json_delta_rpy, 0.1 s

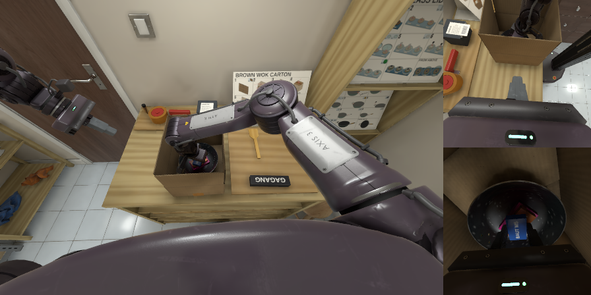R 487 71 860, 22 -10 -97, 40 92 0, 39. L 486 332 1104, -4 -57 -82, -100 7 0, 0. Base. Head -6 56. Camera 126 -4 1490, 55 -6 -83, -10 -99 0

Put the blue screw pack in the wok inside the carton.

{"right": {"grip": 0.48}}
